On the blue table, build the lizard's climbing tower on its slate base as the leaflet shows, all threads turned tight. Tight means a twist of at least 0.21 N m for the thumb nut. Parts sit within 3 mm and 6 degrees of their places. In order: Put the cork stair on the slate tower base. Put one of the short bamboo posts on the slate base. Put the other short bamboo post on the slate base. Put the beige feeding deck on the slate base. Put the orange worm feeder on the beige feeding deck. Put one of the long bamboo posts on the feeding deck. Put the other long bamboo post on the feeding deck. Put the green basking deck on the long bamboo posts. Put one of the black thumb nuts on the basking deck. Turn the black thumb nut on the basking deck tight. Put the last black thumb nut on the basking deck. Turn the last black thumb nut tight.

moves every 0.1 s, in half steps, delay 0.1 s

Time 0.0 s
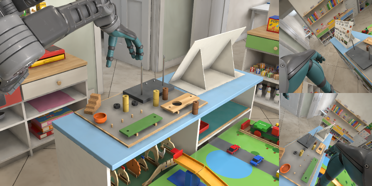C526 R486592496500600500571501570096t515488623i521606624m504606625r487607622e438547394 L446585608500600500427500431096t515512623i521394624m504394625r487393622e350575620

hold
R500496500 L500496500
R500488500e500488500 L500488500e500488500
R500474500e500474500 L500474500e500474500
R500462500e500462500 L500462500e500462500
R500454500e500458500 L500454500e500456500
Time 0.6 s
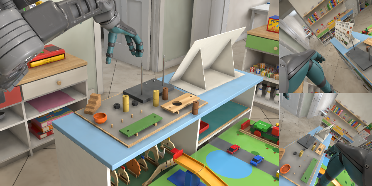C526 R486588496499600500571501570096t515488623i521606624m504606625r487607622e438545394 L446581608500600500427500431096t515512623i521394624m504394625r487393622e350572620

R500446500e500456500 L500446500e502452498
R500450500e500456500 L500450500e502454498
R500456500e500458500 L500456500e500458500
R500460500e500458500 L500460500e500458500
R500458500e500458500 L500458500e500458500
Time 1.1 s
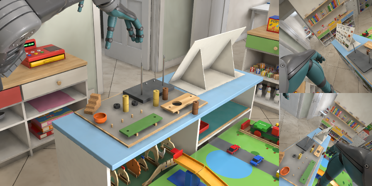C526 R486575496500600500572501570096t515488623i521606624m504606625r487607622e438534394 L446569608500600500427500431096t515512623i521394624m504394625r487393622e350560620

R500460500e500458500 L500460500e500458500
R500460500e500458500 L500460500e500460500
R500460500e500458500 L500460500e500458500
R500458500e500458500 L500458500e500458500
R500460500e500458500 L500460500e500458500
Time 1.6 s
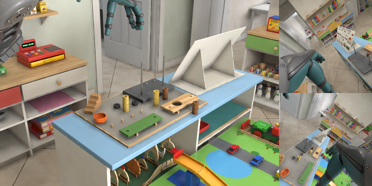C526 R486564496500600500571501570096t515488623i521606624m504606625r487607622e438522394 L446558608500600500427500431096t515512623i521394624m504394625r487393622e350549620

R500458500e500458500 L500460500e500458500
R500458500e500458500 L500458500e500458500
R500458500e500458500 L500456500e500458500
R500462500e500458500 L500460500e500460500
R500468500e500458500 L500470500e498464502
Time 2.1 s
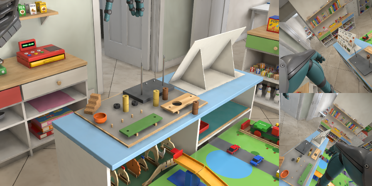C526 R486554496500600499572501570096t515488623i521606624m504606625r487607622e438511394 L446548608500600500427500431096t515512623i521394624m504394625r487393622e350538620

R500480500e500470500 L500482500e498476502
hold
R500500500
hold
hold
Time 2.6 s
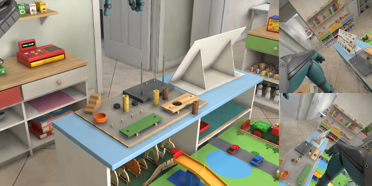C526 R486550496500600499572501570096t515488623i521606624m504606625r487607622e438505394 L446544608500600500427500431096t515512623i521394624m504394625r487393622e350533620

hold
B500499498
B500495491
B500487479
B500479466
B501471454
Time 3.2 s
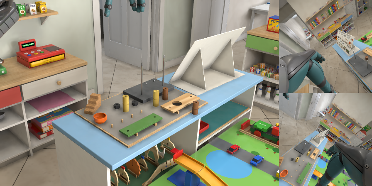C526 R486550494499600500573501569096t515488623i521606624m504606625r487607622e437505390 L449543605500600500426500432096t515512623i521394624m504394625r487393622e355533618

B502465444
B504460435
B506456428
B509452424
B512451421
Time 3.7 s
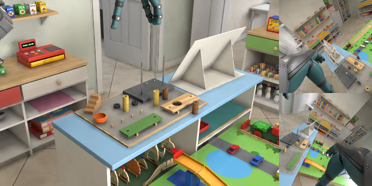C526 R496550456499600500585501553096t515488623i521606624m504606625r487607622e426506361 L481543573500600500415500448096t515512623i521394624m504394625r487393622e395533602

B515452421
B517454422
B518458427
B519463433
B518468441
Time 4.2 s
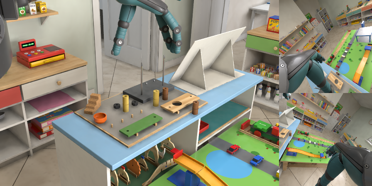C526 R502550396500600500597500525096t515488623i521606624m504606625r487607622e409506331 L524543512500600500403500477096t515512623i521394624m504394625r487393622e446533571

B516474450
B514481461
B510488473
B505494486
hold
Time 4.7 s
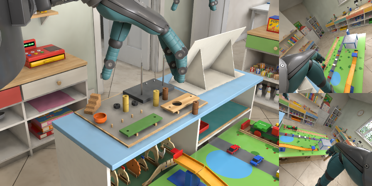C526 R500550369500600500600500509096t515488623i521606624m504606625r487607622e398506319 L540543479500600500400500493096t515512623i521394624m504394625r487393622e474533549

hold
hold
hold
hold
hold
